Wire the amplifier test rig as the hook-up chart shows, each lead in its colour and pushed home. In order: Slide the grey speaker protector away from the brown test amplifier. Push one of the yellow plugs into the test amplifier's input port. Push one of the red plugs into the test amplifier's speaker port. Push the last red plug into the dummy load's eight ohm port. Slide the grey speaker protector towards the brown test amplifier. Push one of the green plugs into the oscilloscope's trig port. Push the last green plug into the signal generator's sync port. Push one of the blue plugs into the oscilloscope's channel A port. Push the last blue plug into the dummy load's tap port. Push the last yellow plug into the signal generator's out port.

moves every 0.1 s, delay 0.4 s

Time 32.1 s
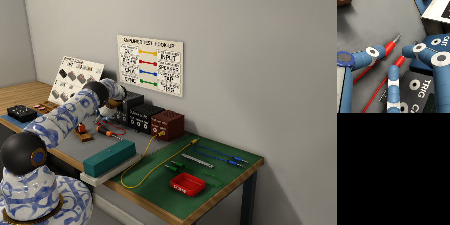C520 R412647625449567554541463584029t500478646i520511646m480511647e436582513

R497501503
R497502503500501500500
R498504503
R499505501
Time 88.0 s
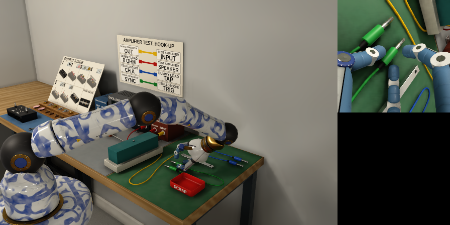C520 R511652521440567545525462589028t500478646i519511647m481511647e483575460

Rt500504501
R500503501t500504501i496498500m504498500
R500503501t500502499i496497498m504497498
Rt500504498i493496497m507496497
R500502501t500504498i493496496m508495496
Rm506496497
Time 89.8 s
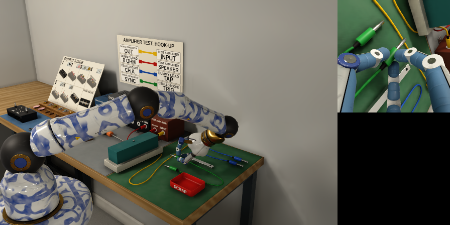C520 R511646521441567545525462589011t500485646i509505645m487507647e482571459

R499496501500501500500
R498492501500503500500
R496486501500504501500
R495481502500506501500
R494474504501508501500
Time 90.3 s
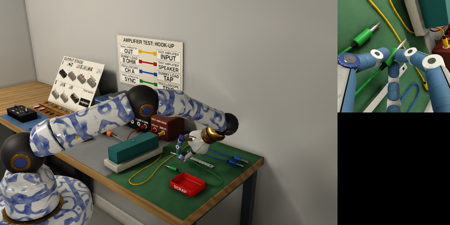C520 R511643521440567545525462589011t500485646i509505645m487507646e482570459

R492468504501510501500
R490461505501512502500
R489456506502513502500
R488451506502514502500
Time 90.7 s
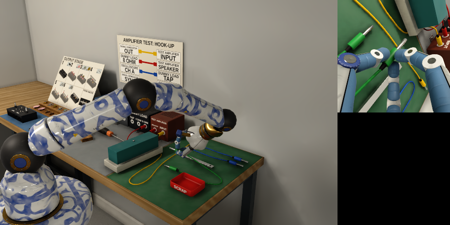C520 R510639522442566548529463588011t500485646i509505645m487507646e480563457

R487449506502515502500
R487449507503516502500
R487450507503516501500
R487449507503515501500
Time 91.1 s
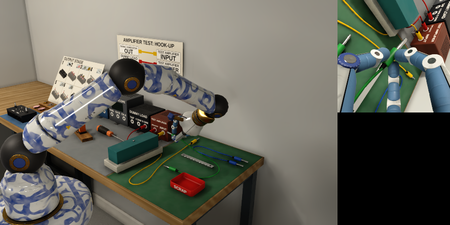C520 R506622524451564559546462580011t500485646i509505645m487507646e472548452

R487449507503515501500
R488450506503514501500
R489449506503513501500
R490449505503511501500
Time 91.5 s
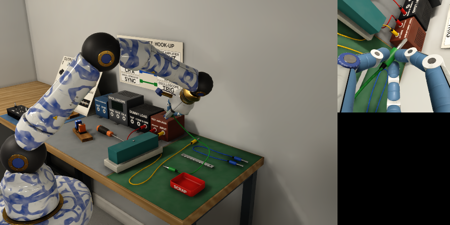C520 R501600528465561571564460566011t500485646i509505645m487507646e457531447

R492449504502509501500
R494449503502507501500
R495448503503506500500
R497448502503504500500i499500499
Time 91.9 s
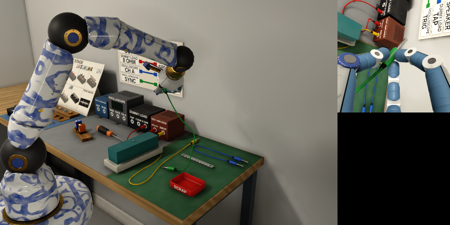C520 R497578531481558579577459549011t500485646i509505645m487507646e440520444

R498448501i498499499m503495498
R500450501t500504499m504495498
R500453501501500500500t500505498i498499499m505494497
R499459500i498499499
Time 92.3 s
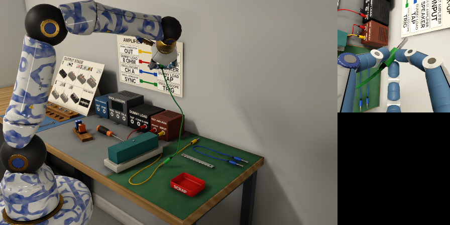C520 R494556532490555583582458538011t500485646i509505645m487507646e428516442

R499463500502500500500
R500471500
R501477500
R500484500
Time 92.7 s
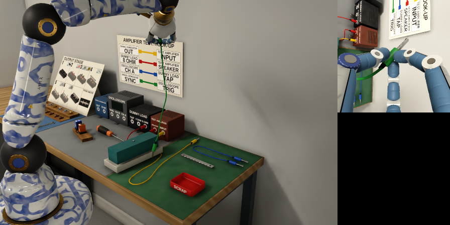C520 R494534533491554583583458536009t500485646i507504644m487507646e428516443

R500489500
hold
hold
hold
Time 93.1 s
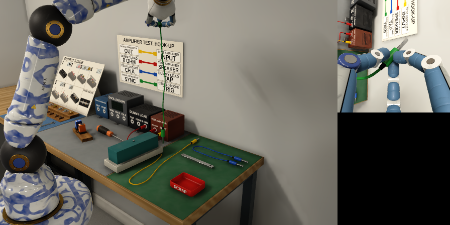C520 R494522533492553584583457535009t500485646i506504643m487507646e432517444

hold
hold
hold
hold
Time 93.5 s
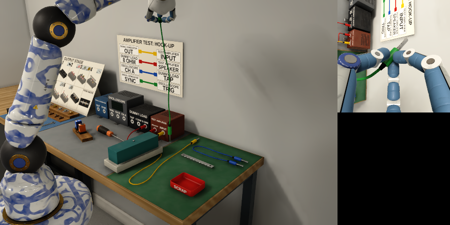C520 R494518533491553584583457535009t500485646i506504643m487507646e433517445

hold
hold
Ri500498499m505495497 B500501500
B499504500
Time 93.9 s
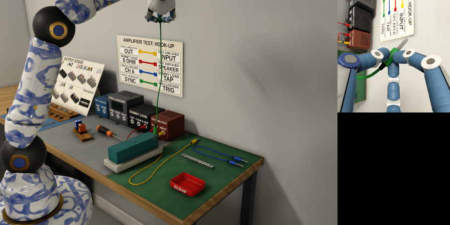C520 R494518533491553584583457535009t500485646i506504643m487507646e433517445

B497509500
B494514500
B493518500
Ri500501500 B492523500
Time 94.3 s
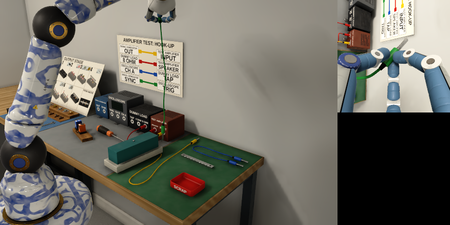C520 R494518533491553584583457535008t500485646i506504643m487507646e433517445

Ri501501501m503495498 B490527500
Rt500503499i501502502m502496499 B488531501
Ri502502502 B487535501
B486538500
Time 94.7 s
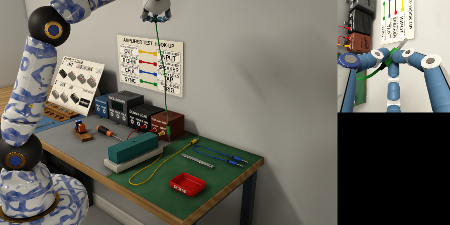C520 R489518536491553584583457535008t500485646i506502643m488507646e428517448

R500500501 B485541500
Rm503497498 B484542500
B484543501
B483546501
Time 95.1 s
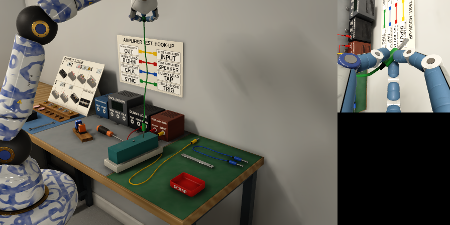C520 R479518543491553584583457535010t500485646i507504644m487507647e417517457

B483546500
B483547500
B484545501
B484544501
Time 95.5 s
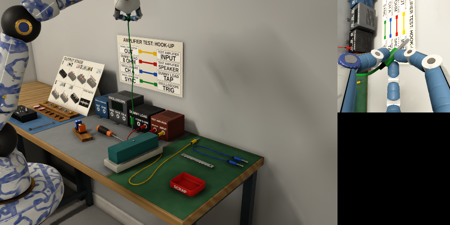C520 R462518556491553584583457535010t500485646i508504644m487507647e401517468

B484543500
B485541500
B486538500
B486536500
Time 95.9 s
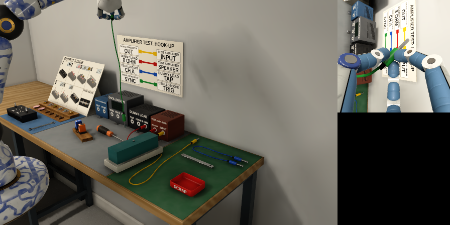C520 R445518569491553584583457536010t500485646i508504645m487507647e384517481

B488532501
B489529501
B491524500
B493520500
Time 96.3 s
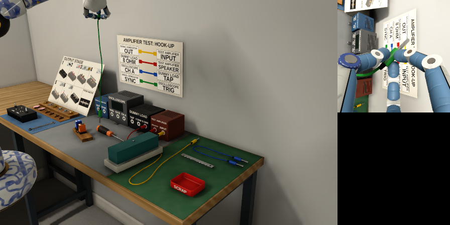C520 R430518581491553584583457536010t500485646i508504645m487507647e369517492

B495515500
B496511500
B498506500
hold
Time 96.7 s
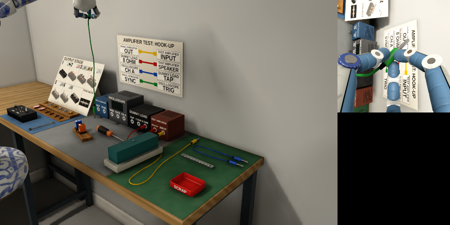C520 R419518588491553584583457536010t500485646i508504645m487507647e358517500

hold
hold
hold
hold
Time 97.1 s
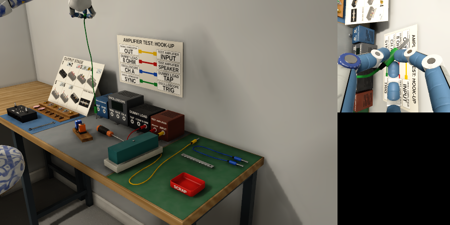C520 R414518592491553584583457536010t500485646i508504645m487507647e354517504

hold
hold
hold
hold
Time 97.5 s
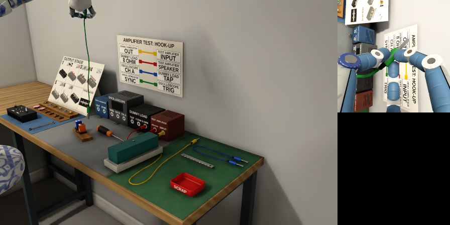C520 R414518592491553584583457536010t500485646i508504645m487507647e354517504

hold
hold
hold
R499500502
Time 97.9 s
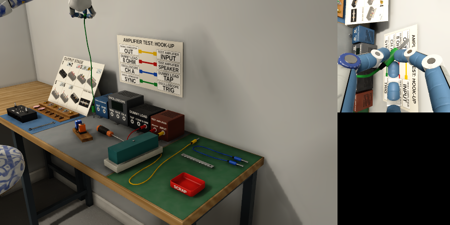C520 R414518592491553584583457536010t500485646i508504645m487507647e354517504

R498500505500501501500
R497500509500502501500
R497500513500503500500
R496501517500504500500
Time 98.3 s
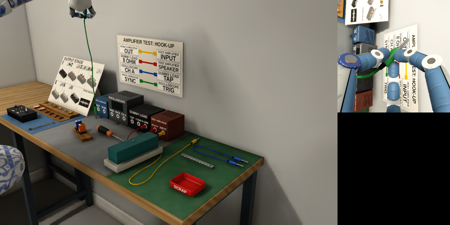C520 R414518592491553584583457536010t500485646i508504645m487507647e354517504

R495502520500505500500
R493502525500506500500
R492501528500507500500
R491502532500508500500
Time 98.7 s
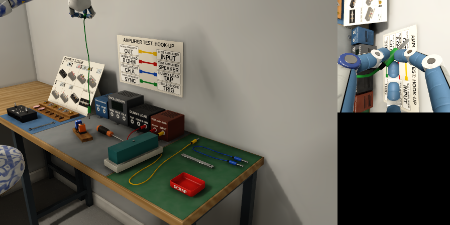C520 R413519596493553584584458534010t500485646i508504645m487507647e353517505

R490503535501508500500i499500500m505496498
R490504539501509500500i499499499m506496497
R491505541500510500500t500504499i498499499m506495497
R491507543500510499500t500505498i497499499m506494497
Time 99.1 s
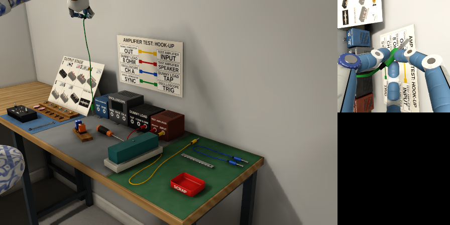C520 R411520606500553585587458527010t500485646i508504645m487507647e351517507

R491510545501510499500
R492512543501509500500
R494512538500508500500i500499500
R496512535500508500500
